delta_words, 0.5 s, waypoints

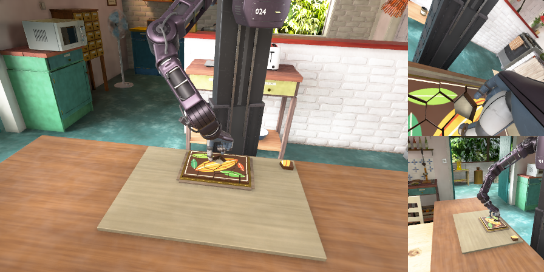R 59 440 682, 0 100 0, 69 0 73, 30, tips 13 10 104, 12 68 105, 5 37 62, -8 34 55, -18 33 50. Base. Camera 497, 2 48 88, 100 -4 0

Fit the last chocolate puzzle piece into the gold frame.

R right 69 up 12 away 3 cw 38 tipleft 1 close 1t500500500i500500500m500500500r500500500l500500499 B500500500
